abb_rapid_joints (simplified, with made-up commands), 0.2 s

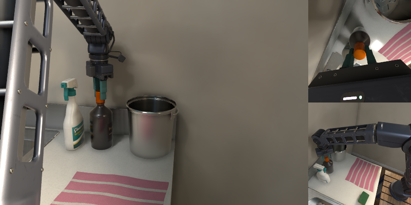R joints -16 27 -10 88 5 65 46, 888 35 210, 0 1 -100, -66 -75 -1, 31. Camera 32 -256 497, 94 10 -33, 12 -99 3
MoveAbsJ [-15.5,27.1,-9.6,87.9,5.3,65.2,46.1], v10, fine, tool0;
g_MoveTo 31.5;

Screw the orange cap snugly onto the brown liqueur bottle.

MoveAbsJ [-20.4,28.0,-16.4,88.4,8.3,64.8,75.6], v150, fine, tool0;
g_MoveTo 0.0;
